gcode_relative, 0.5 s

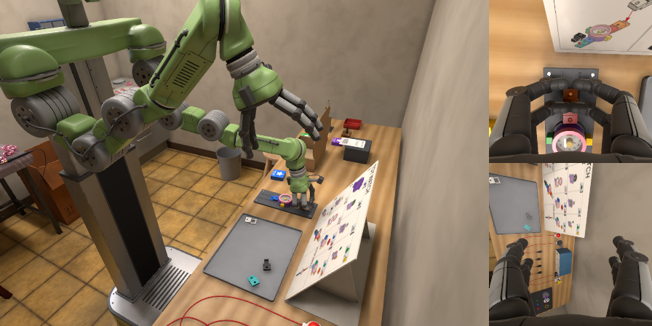R 691 -95 487, 42 11 -90, 90 8 43, 126, tips 18 -74 147, 18 74 147, -18 74 147, -18 -74 147. L 665 261 17, 26 0 -97, 0 -100 0, 4, tips 18 10 130, 18 -10 130, -18 -7 125, -18 6 125. Base. Camera 866 -565 748, -41 74 -53, 89 46 -5

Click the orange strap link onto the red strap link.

T1 G91 G1 X1.7 Y1.5 Z-0.6
T2 G91 G1 X1.2 Y0.7 Z36.6 A0.0 B0.0 C0.0 S26.4
T2 M100 (thumb) 0.0 9.8 -0.3
T2 M100 (index) 0.0 -9.5 -0.2
T2 M100 (middle) 0.0 -16.6 1.0
T2 M100 (ring) 0.0 16.3 -0.4
